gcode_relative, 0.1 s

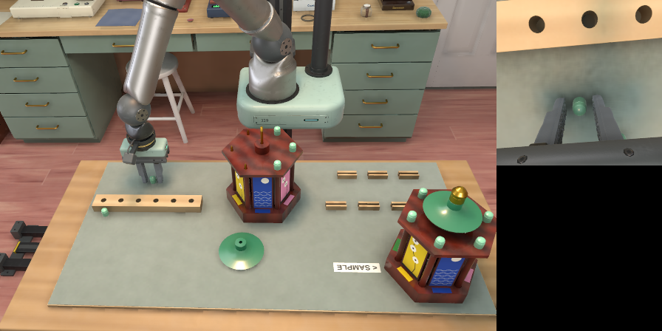R 372 -320 26, 0 0 -100, 0 -100 0, 31. Camera 1188 8 820, -74 -6 -67, -5 100 -4

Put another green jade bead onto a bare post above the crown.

G91 G1 X0.0 Y0.0 Z0.0 A0.0 B0.0 C0.0 S0.0
